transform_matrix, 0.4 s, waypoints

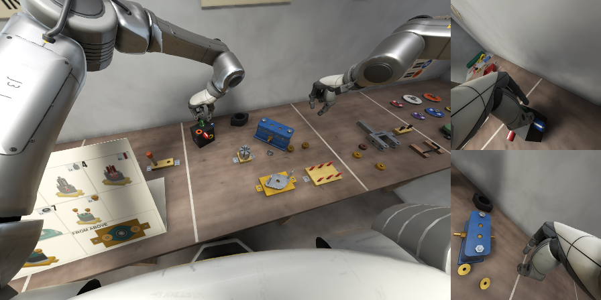R 533 -416 1018, 2 -15 -99, 99 14 0, 13, tips 15 30 134, 17 72 135, 7 47 80, -11 43 71. L 629 2 945, 1 -1 -100, -24 -97 1, 10, tips 16 -32 134, 17 -69 135, 7 -48 68, -11 -47 60. Base. Head -9 52. Camera 129 -14 1365, 61 -9 -79, -15 -99 0
right matrix: -0.140 0.990 0.020 0.533 0.979 0.141 -0.148 -0.416 -0.149 -0.002 -0.989 1.018; gripper: 0.013; thumb: 0.015 0.030 0.134; index: 0.017 0.072 0.135; middle: 0.007 0.047 0.080; ring: -0.011 0.043 0.071
left matrix: 0.972 -0.236 0.007 0.629 -0.236 -0.972 -0.010 0.002 0.009 0.009 -1.000 0.945; gripper: 0.010; thumb: 0.016 -0.032 0.134; index: 0.017 -0.069 0.135; middle: 0.007 -0.048 0.068; ring: -0.011 -0.047 0.060
base: 0.000 0.000 0.000
head: -0.154 0.907

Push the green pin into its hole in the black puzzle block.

right matrix: -0.140 0.990 0.020 0.533 0.979 0.141 -0.149 -0.416 -0.150 -0.002 -0.989 1.018; gripper: 0.012; thumb: 0.015 0.031 0.134; index: 0.017 0.071 0.135
left matrix: 0.972 -0.235 0.007 0.629 -0.235 -0.972 -0.008 0.002 0.009 0.007 -1.000 0.949; gripper: 0.011; thumb: 0.016 -0.031 0.134; ring: -0.011 -0.046 0.060
head: -0.154 0.904
